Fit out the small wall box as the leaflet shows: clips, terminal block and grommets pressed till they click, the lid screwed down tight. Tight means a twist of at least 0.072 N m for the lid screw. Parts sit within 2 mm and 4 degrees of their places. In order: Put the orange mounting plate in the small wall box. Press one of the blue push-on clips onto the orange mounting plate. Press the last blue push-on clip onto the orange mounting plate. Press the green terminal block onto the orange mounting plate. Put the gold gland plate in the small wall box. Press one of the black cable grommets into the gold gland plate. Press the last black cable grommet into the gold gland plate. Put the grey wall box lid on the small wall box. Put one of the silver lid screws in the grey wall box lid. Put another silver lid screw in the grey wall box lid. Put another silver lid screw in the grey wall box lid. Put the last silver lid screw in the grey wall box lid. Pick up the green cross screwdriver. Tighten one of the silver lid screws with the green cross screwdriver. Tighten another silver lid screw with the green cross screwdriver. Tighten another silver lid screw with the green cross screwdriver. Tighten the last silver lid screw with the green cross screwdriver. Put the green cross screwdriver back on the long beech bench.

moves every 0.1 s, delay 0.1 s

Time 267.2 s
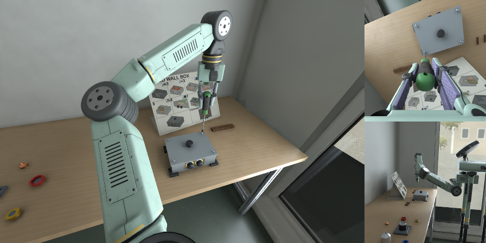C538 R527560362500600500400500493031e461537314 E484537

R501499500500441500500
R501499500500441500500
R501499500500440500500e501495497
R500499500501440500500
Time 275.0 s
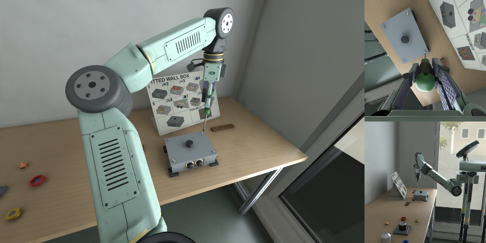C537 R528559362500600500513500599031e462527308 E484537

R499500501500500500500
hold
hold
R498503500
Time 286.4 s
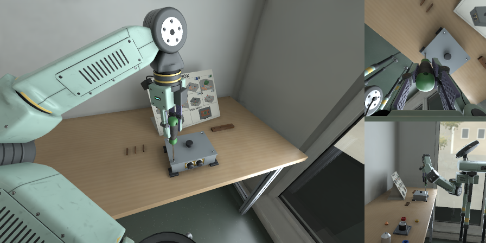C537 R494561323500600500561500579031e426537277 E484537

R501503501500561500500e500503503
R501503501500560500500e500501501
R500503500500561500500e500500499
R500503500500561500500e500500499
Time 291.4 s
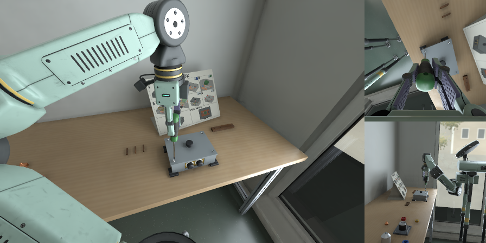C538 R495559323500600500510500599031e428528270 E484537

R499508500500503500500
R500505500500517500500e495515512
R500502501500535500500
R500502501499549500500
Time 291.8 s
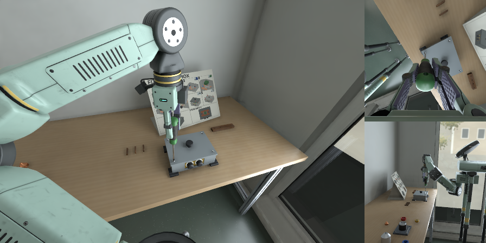C537 R494562323500600501527499596031e427531271 E484537

R500503501499557500500e497523522
R501503501500561500500e499511510
R501503501500560500500e500502502
R501503501499560500500e500500500
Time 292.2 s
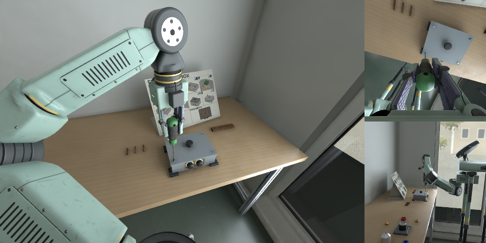C537 R495562323500600500590500545031e426539279 E484537

R501503501499561500500e499501501
R501503500500560500500e499503502
R501503500500560500500e499501499
R500503500500561500500e499501499
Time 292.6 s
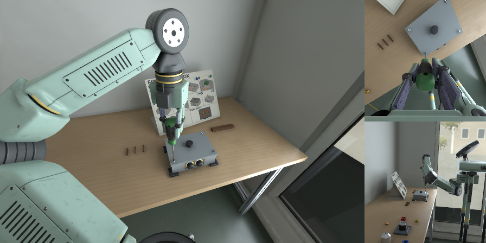C537 R495562323499600500591501458031e426539280 E484537

R500503500499561500500e499500498
R500503500500562500500e499500498
R501503499500561500500e499502500
R500503499500561500500e499501500
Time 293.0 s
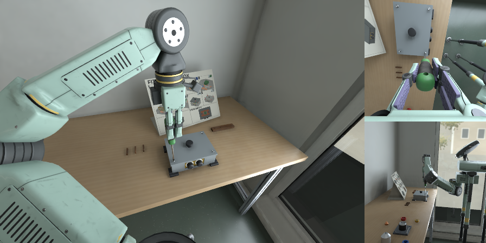C537 R495562323500600500523500403031e426539279 E484537

R500503500500560500500e499502500
R500503500499559500500e499504502
R500503500500560500500e499502499
R499503499500561500500e498502499
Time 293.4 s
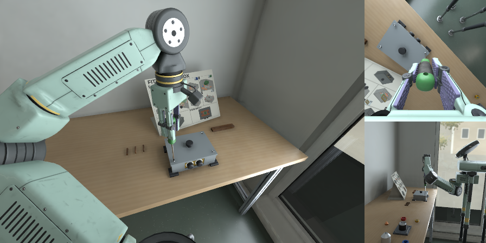C537 R495562322500600500439500421031e426540280 E484537

R499503499500561500500e498501498
R499503500500561500500e499502499
R500502500500556500500e500500499
R500498501500537500500e501497499
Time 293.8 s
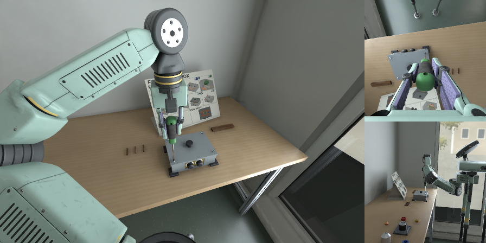C537 R495562322500600501400500497031e425540279 E484537

R500493501500509500500
R501493500500478500500
R501496500500453500500e506470472
R501498500500441500500e506473474
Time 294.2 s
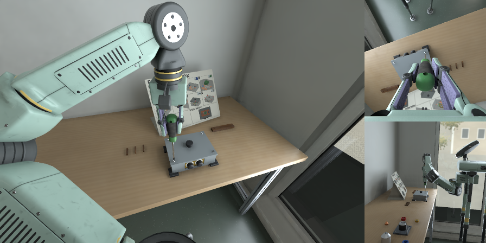C538 R495560322500600500400500494031e426536277 E484537

R501499500501441499500e504487487
R501500501500440499500e501496497
R501499500500441500500e500501503
R501499500500440500500e501500502
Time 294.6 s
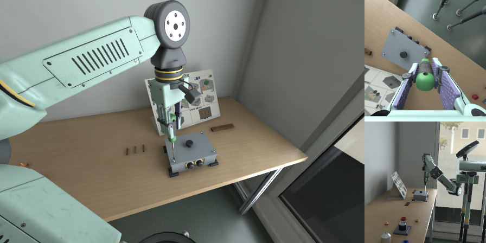C538 R495560322500600500442500419031e428529270 E484537

R501499501500440500500e501500502
R500499501500440500500e500500502
R500499501500440500500e500500501
R500499500500440500500e500500500
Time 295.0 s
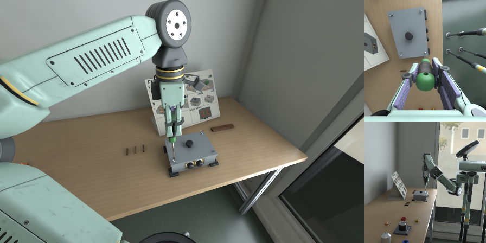C538 R496559323500600500528500404031e428529271 E484537

R500499500500441500500e500500500
R500499500500441500500e500501502
R500499501500440500500e500501501
R500499500500440500500e500501500
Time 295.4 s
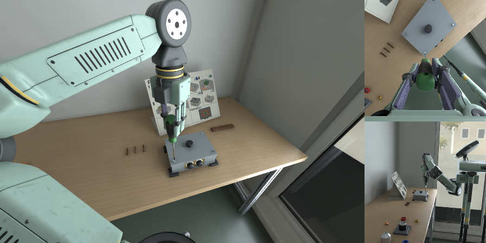C538 R496559323500600500592500460031e428529271 E484537

R500499500500439500500e500499499
R500499500500440500500e500499499
R500499500500441500500e500499498
R500499499500441500500e499500499
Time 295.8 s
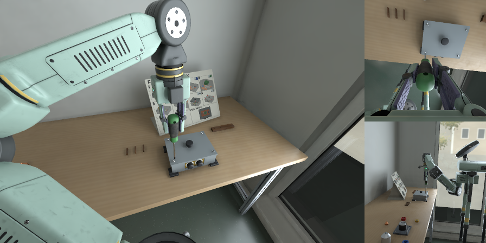C538 R496558323500600500588500548031e429528271 E484537

R500499499500442500500e498502501
R500500499500447500500e499502501
R500501500500456500500e500501500
R500500500500474500500
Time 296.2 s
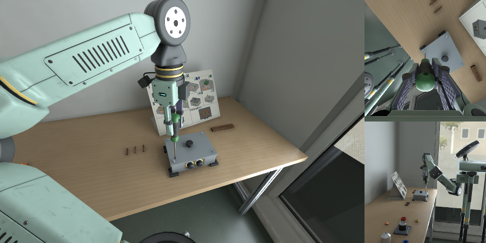C538 R496558322500600500526500597031e428529271 E484537

R500499500500491500500
hold
R500500500
R500500500500500500500
hold
R499501500
R497504500
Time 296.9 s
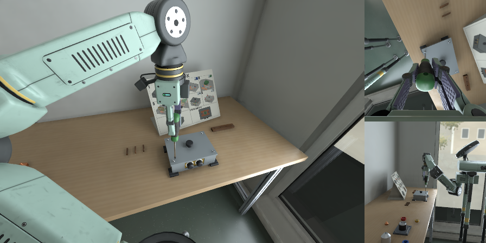C538 R496558323500600500511500599031e429528270 E484537

R496507500
R497509500
R499509500500503500500
R500505500500518500500e495515513
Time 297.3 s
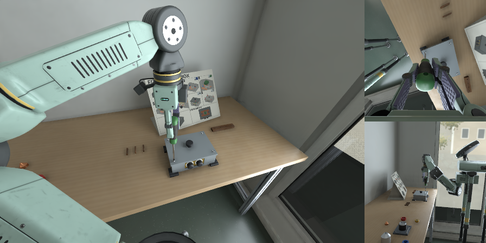C538 R494562323500600500511500599031e427529269 E484537

R500502501500535500500e494525523
R500503501499549500500
R500503501499556500500e497521519
R500503501500560500500e499508507
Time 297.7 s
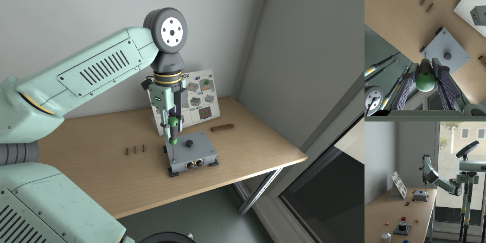C538 R494562323500600500562500578031e426538277 E484537

R500503501500560500500e500502502
R501503501500561500500e500500500
R501503501500560500500e500499499
R501503500500561500500e500501501
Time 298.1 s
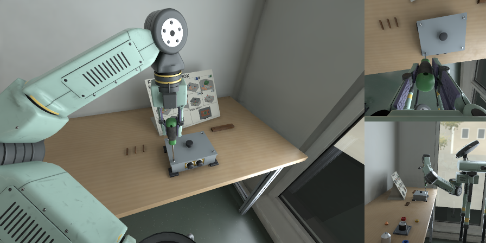C537 R495562323500600500600500501031e426540280 E484537

R501503500500561500500e500502501
R501503500500561500500e500501500
R501503500500560500500e499501500
R500503500500561500500e499502501
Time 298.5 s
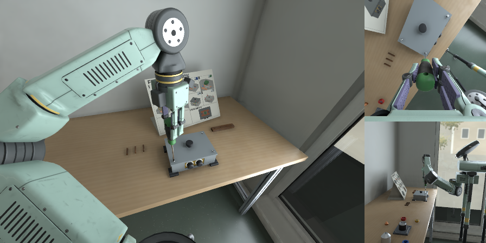C537 R495562323500600500563500422031e426539280 E484537

R500503500500561500500e499501499
R500503499500560500500e499501499
R500503499500561500500e499500498
R500503499500560500500e499501499
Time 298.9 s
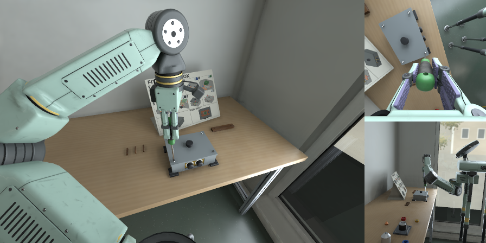C537 R495562322500600501479501402031e426540280 E484537

R500503500500561500500e499503501
R500503500500562500500e499501499
R499503500500562500500e499502499
R499503500500560500500e499504501
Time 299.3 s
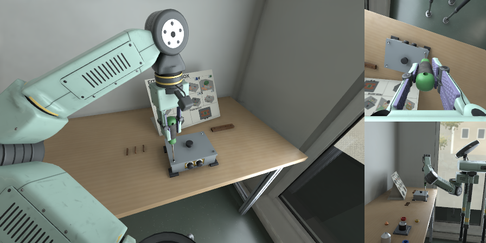C537 R495562322500600500410500456031e425540279 E484537

R499502500500556500500e499503501
R500498500500535500500e501498499
R500493500500510500500
R501493500500478500500
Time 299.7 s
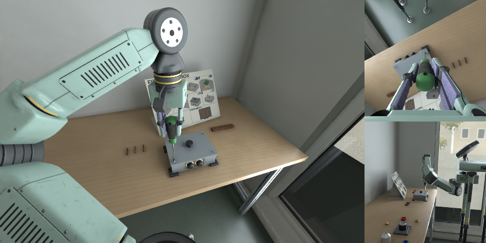C538 R495561322500600500402500518031e425540279 E484537

R501496500500453500500e505469472
R501498500500442500500e507469471
R501499500500440500500e504484486
R501500501500441499500e500499500
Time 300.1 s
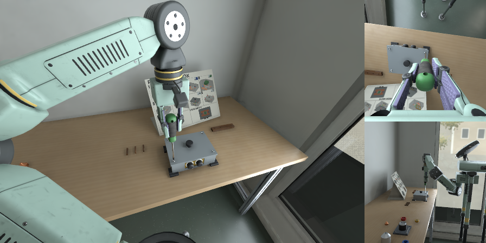C537 R495560322500600500412500452031e428529271 E484537

R501499501500440500500e500500502
R501499501500441500500e501500502
R501499500500441500500e501501502
R500499501500440500500e501500501
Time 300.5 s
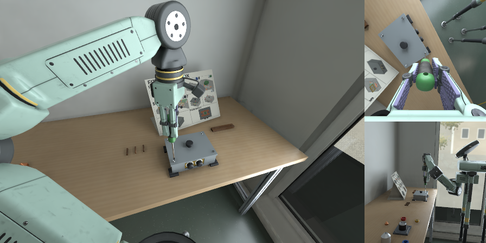C537 R496560323500600500483500402031e428529271 E484537

R500499501500441500500e501500501
R500499500500441500500e501499500
R500499500500441500500e500501501
R500499501500439500500e500501502
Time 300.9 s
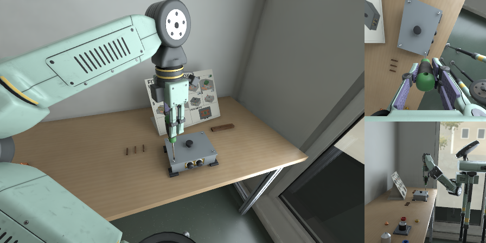C538 R496559323500600500566500425031e428528271 E484537

R500499501500441500500e500500501
R500499500500440500500e500499499
R500499499500440500500e500499499
R500499499500439500500e500500499
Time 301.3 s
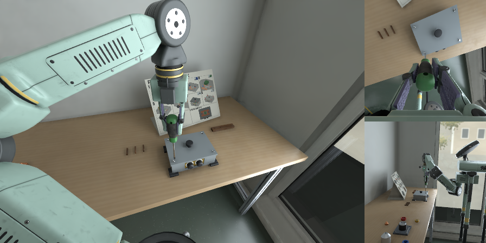C538 R496559323500600500600500504031e428528271 E484537

R499499499500439500500e500499499
R499499499500440500500e500499499
R500500499500441500500e500499499
R500500500500448500500e501499498
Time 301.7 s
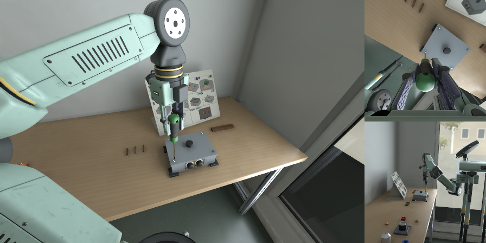C538 R495559322500600500559500581031e428528270 E484537

R500500500500457500500e500502502
R500500500500474500500e499504504
R500500500
hold
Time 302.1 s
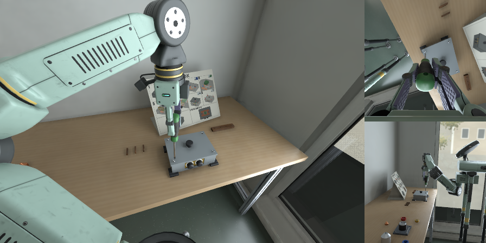C538 R495559322500600500512500599031e428529271 E484537

R500499500500499500500
hold
hold
R498504500
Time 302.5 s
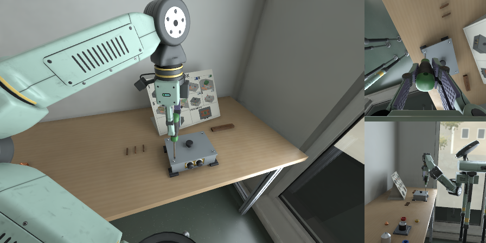C538 R495558322500600500510500599031e428529271 E484537

R497508500
R498509500
R499509500500503500500
R500505500500519500500
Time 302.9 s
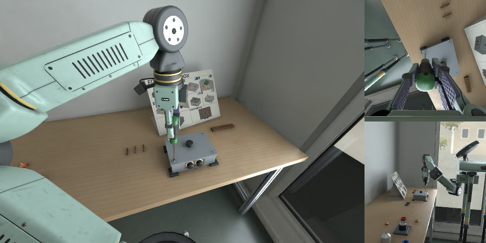C538 R495562322500600500511500599031e427530270 E484537

R500502500500537500500e494525523
R500502501499550500500
R500503501499556500500e498518517
R500503501499559500500e499506505
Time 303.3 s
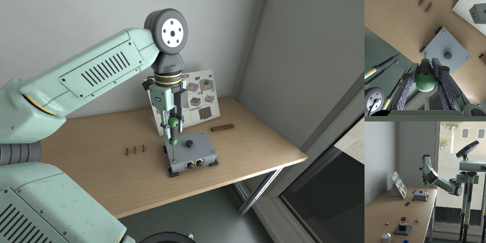C538 R495562323500600500563500577031e426539278 E484537

R500503501500561500500e499500499
R501503501499561500500e499501500
R501503500500561500500e500500499
R501503500500561500500e500501500
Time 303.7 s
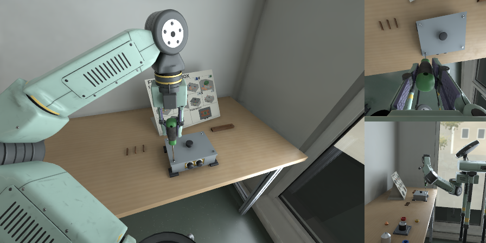C537 R495562323500600500600500499031e426539280 E484537

R501503500500560500500e500502501
R501503500499560500500e500501501
R501503500499562500500e499501500
R501503500500562500500e499502501
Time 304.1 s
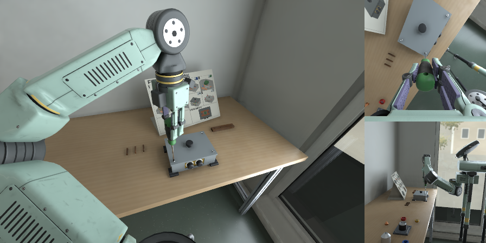C537 R495562323499600500562501421031e426539280 E484537

R500503499500560500500e499503500
R500503499500561500500e499502499
R500503500499560500500e498502499
R500503500499560500500e499502501
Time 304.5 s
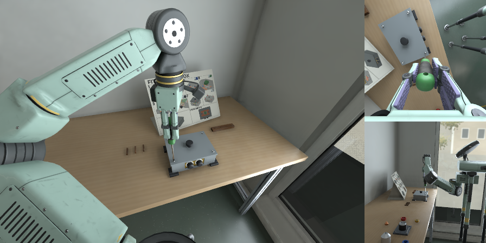C537 R495562322499600501477501403031e426540280 E484537

R500503499500560500500e499501499
R500503499500561500500e498502498
R500503500500562500500e498501498
R499503500499562500500e498502499
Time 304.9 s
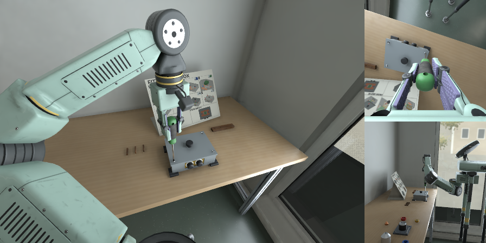C537 R495562322499600501410500457031e426540280 E484537

R499502500499556500500e498504501
R499498500500535499500e500499498
R500493500500509499500e502489492
R501493500500478500500
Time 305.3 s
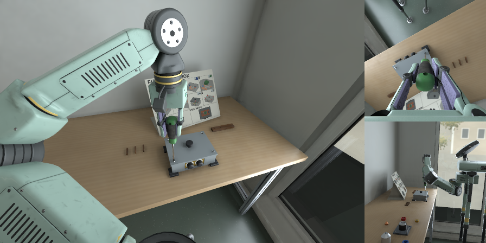C538 R495562322500600500402500520031e425540279 E484537

R502496500500453500500
R501499500500442500500e506476478
R501498500500440500500e503490491
R501499501500440500500e502496498
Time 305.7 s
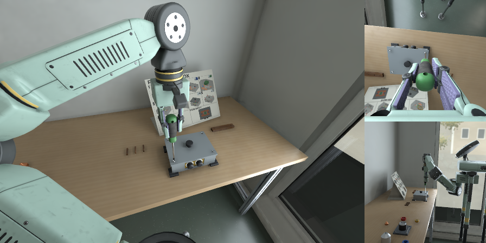C537 R495560322500600500411500454031e427530271 E484537

R501499501500440500500e501499501
R501499501500440500500e501498499
R501499501501441500500e500500501
R500499500500439500500e499502503
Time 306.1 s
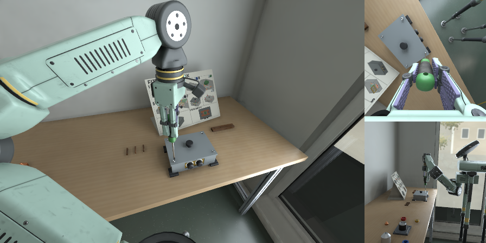C538 R496560323500600500480500402031e428528271 E484537

R500499500500439500500e500501501
R500499501500440500500e500500500
R500499501500440500500e501499499
R500499500500439500500e500500500
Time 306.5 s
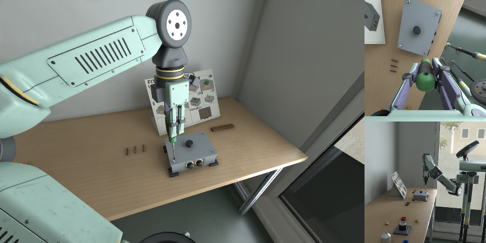C538 R496559323500600500564500423031e428529271 E484537

R500499500500440500500e499502502
R500499500500441500500e499501500
R500499500500440500500e500500499
R500499499500441500500e500499498
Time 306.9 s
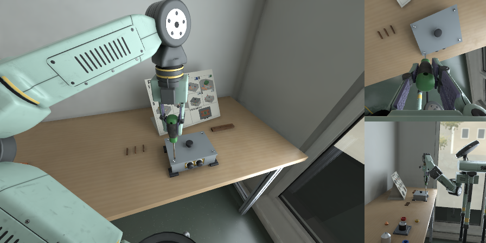C538 R496559323500600500600500503031e428529271 E484537

R500499499500441500500e499500499
R499500499500440500500e500499499
R499500500500440500500e499501500
R500500499500446500500e500499499
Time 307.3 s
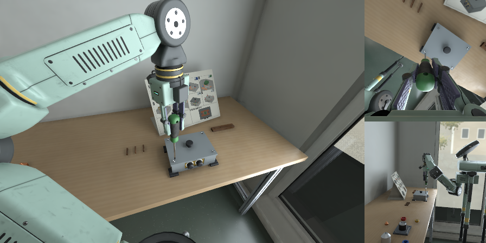C538 R496559322500600500561500579031e428529271 E484537

R500500499500456500500e501497497
R500499500500475500500
hold
R500500500500499500500
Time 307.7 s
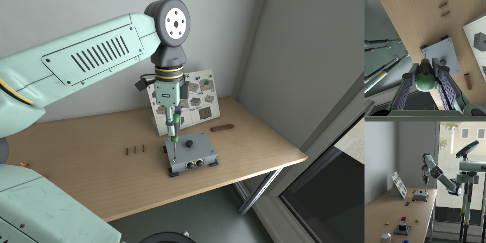C538 R496559322500600500513500599031e429527269 E484537

hold
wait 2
R498503500
R496507500
R497510500e495508501
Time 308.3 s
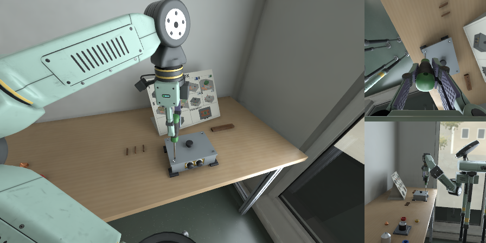C538 R495559322500600500513500599031e428528269 E484537

R499509500500503500500
R500505501500521500500
R500502501499542500500
R500502501499555500500
